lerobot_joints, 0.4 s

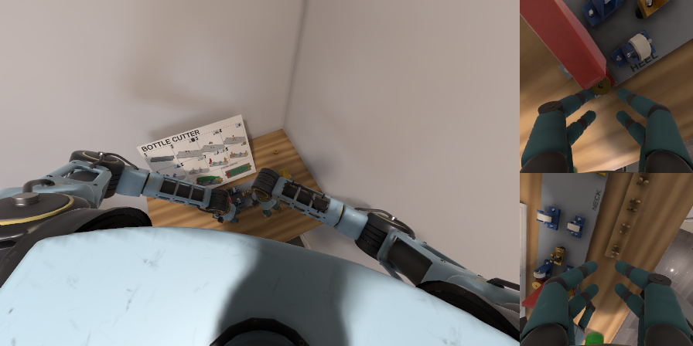R joints 31 9 -79 91 32 -89 -159, 306 41 131, 0 0 -100, -57 -82 0, 22, tips 19 -19 131, 19 19 131, -19 19 131, -19 -19 131. L joints 41 47 -107 104 -146 55 -7, 250 188 36, 0 0 -100, 1 -100 0, 28, tips 18 21 131, 19 -23 131, -19 -23 131, -19 23 131. Torso joints 944. Base. Camera 112 16 804, 44 10 -89, 22 -98 0
{"right_j1.pos": 31.5, "right_j2.pos": 9.0, "right_j3.pos": -78.9, "right_j4.pos": 90.9, "right_j5.pos": 32.3, "right_j6.pos": -88.8, "right_j7.pos": -159.0, "right_grip.pos": 20, "right_thumb_x.pos": 18.6, "right_thumb_y.pos": -19.4, "right_thumb_z.pos": 131.4, "right_index_x.pos": 18.6, "right_index_y.pos": 19.2, "right_index_z.pos": 130.8, "right_middle_x.pos": -18.6, "right_middle_y.pos": 19.4, "right_middle_z.pos": 131.4, "right_ring_x.pos": -18.6, "right_ring_y.pos": -19.3, "right_ring_z.pos": 130.6, "left_j1.pos": 40.5, "left_j2.pos": 46.9, "left_j3.pos": -106.9, "left_j4.pos": 104.0, "left_j5.pos": -146.2, "left_j6.pos": 55.2, "left_j7.pos": -7.2, "left_grip.pos": 25, "left_thumb_x.pos": 18.4, "left_thumb_y.pos": 21.3, "left_thumb_z.pos": 130.8, "left_index_x.pos": 18.6, "left_index_y.pos": -22.9, "left_index_z.pos": 131.0, "left_middle_x.pos": -18.6, "left_middle_y.pos": -23.0, "left_middle_z.pos": 130.8, "left_ring_x.pos": -18.6, "left_ring_y.pos": 22.6, "left_ring_z.pos": 130.8, "t1.pos": 944.2, "forward.pos": 0.0, "left.pos": 0.0, "turn_left.pos": 0.0}

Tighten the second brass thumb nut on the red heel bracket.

{"right_j1.pos": 31.4, "right_j2.pos": 9.1, "right_j3.pos": -79.0, "right_j4.pos": 90.9, "right_j5.pos": 32.3, "right_j6.pos": -88.7, "right_j7.pos": -159.0, "right_grip.pos": 20, "right_thumb_x.pos": 18.6, "right_thumb_y.pos": -19.4, "right_thumb_z.pos": 131.5, "right_index_x.pos": 18.6, "right_index_y.pos": 19.1, "right_index_z.pos": 130.8, "right_middle_x.pos": -18.6, "right_middle_y.pos": 19.3, "right_middle_z.pos": 131.4, "right_ring_x.pos": -18.6, "right_ring_y.pos": -19.4, "right_ring_z.pos": 130.5, "left_j1.pos": 42.0, "left_j2.pos": 46.8, "left_j3.pos": -106.6, "left_j4.pos": 102.4, "left_j5.pos": -143.4, "left_j6.pos": 54.2, "left_j7.pos": -6.0, "left_grip.pos": 26, "left_thumb_x.pos": 18.4, "left_thumb_y.pos": 23.3, "left_thumb_z.pos": 130.8, "left_index_x.pos": 18.6, "left_index_y.pos": -22.7, "left_index_z.pos": 131.0, "left_middle_x.pos": -18.6, "left_middle_y.pos": -23.1, "left_middle_z.pos": 130.8, "left_ring_x.pos": -18.6, "left_ring_y.pos": 22.7, "left_ring_z.pos": 130.7, "t1.pos": 944.9, "forward.pos": 0.0, "left.pos": -0.1, "turn_left.pos": 0.0}
